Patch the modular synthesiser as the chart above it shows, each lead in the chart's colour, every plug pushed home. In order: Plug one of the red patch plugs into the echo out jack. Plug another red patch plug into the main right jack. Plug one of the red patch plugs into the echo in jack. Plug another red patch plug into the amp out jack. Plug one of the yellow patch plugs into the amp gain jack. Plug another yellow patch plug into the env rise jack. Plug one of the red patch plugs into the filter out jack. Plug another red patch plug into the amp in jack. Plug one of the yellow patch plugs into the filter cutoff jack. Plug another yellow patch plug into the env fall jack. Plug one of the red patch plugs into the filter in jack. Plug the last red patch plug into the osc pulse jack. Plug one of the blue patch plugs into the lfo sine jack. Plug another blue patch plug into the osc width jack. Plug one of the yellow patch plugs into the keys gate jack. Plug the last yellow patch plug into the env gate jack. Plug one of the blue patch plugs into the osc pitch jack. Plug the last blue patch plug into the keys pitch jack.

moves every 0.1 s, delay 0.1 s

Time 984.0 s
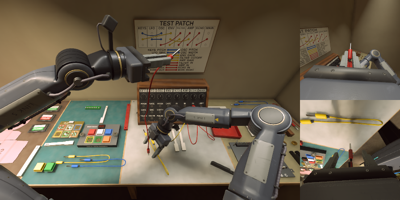C542 R502657332455585473551500414075e595582315 L516541339588512546546500411012e398560280 E500542

R491500494501500501467
R492500494500500501469
R494499495500500500500
R496499497
R498499498
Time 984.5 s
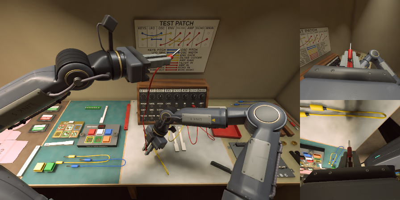C542 R497657329454585473551500414015e592581317 L516541339588512546546500411012e397560280 E500542

hold
hold
hold
hold
hold
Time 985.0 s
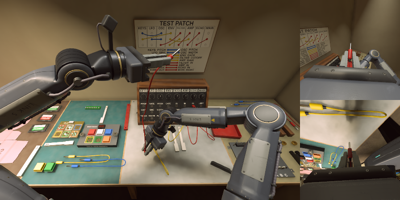C542 R496657328454585473551500414015e592581317 L516541339588512546546500411012e397560280 E500542

hold
hold
hold
R500500499500500500485
hold
